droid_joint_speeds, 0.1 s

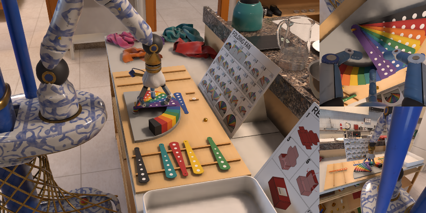R joints 11 18 9 126 2 36 -30, 420 -2 865, 1 6 -100, 90 44 4, 52, tips 0 -34 135, 30 17 135, -29 17 135. Torso joints 482. Base. Camera 216 -1170 1573, 16 84 -52, 98 -20 -2

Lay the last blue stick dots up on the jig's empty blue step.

[-0.09, 0.15, 0.25, -0.46, -0.25, 0.33, -0.69, 0.63, 0.000, 0.000, 0.000, 0.000, 0.000, 0.000, 0.000, 0.000, 0.000, -0.001, 0.000, 0.000, 0.00]
